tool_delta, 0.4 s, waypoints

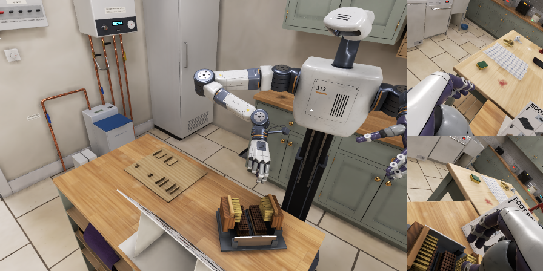R 233 629 717, -8 97 -23, -5 -23 -97, 27, tips 15 26 125, 24 68 125, 6 68 125, -10 40 66, -21 39 60. L 461 372 525, -82 57 -6, -18 -15 97, 96, tips 15 12 123, 21 -106 124, 4 -106 125, -13 -107 122, -28 -104 102. Base. Camera 867, 2 53 85, 100 -3 0

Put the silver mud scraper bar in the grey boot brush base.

done
